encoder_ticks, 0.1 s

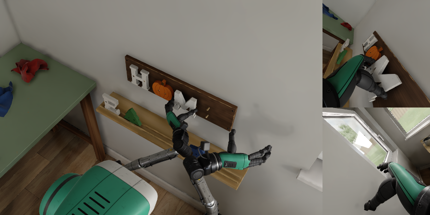R joints 68 11 -21 127 -40 -106 102, 537 -247 453, 100 -4 -7, -3 -100 6, 96, tips 15 -18 120, 21 111 121, 4 111 123, -13 111 119, -28 109 99. L joints 62 1 -44 91 -49 -96 144, 679 92 260, 99 3 -10, 3 -100 0, 96, tips 14 10 124, 21 -103 125, 4 -102 125, -12 -102 122, -28 -96 106. Torso joints 172. Base. Camera -154 -350 1428, 52 35 -78, 55 -83 0
2826,2168,1815,3498,1593,837,3204,96,15,-18,120,21,111,121,4,111,123,-13,111,119,-28,109,99,2750,2063,1551,3079,1491,954,3687,96,14,10,124,21,-103,125,4,-102,125,-12,-102,122,-28,-96,106,172,0,0,2048

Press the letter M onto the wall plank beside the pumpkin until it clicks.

2826,2168,1815,3498,1593,837,3204,96,15,-18,120,21,110,121,4,111,123,-13,111,119,-29,110,98,2758,2058,1554,3060,1493,963,3692,83,14,-10,127,21,-91,128,4,-98,125,-13,-99,122,-28,-96,106,172,0,0,2048
